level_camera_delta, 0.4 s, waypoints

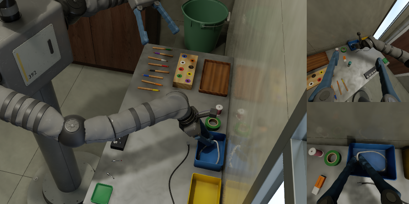R 230 999 683, 57 82 0, 0 0 -100, 7. L 40 689 908, 44 59 -68, -78 -13 -62, 124. Camera 1916, 2 75 66, 100 -2 0

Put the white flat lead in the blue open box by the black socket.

R505509495500500499493 L500500500500500500500
